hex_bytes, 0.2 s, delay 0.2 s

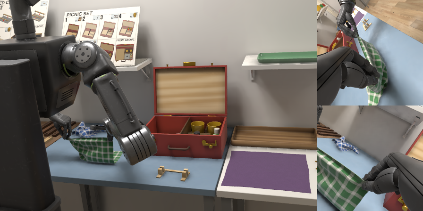R -249 545 1366, -26 89 37, 8 -36 93, 0, tips 13 33 105, 20 39 104, 6 40 107, -8 36 47, -18 35 43. L -454 546 1429, 8 99 10, -95 5 31, 0, tips 12 -34 105, 21 -38 104, 5 -42 107, -9 -36 47, -18 -35 43. Base. Camera 1468, -2 29 96, 100 8 0

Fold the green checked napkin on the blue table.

8036DA8BB8727E87EBFFF8008008008008008008008008008008008008008008008F98038D97EB7D47E7FFF800800800800800800800800800800800800800800800800800800
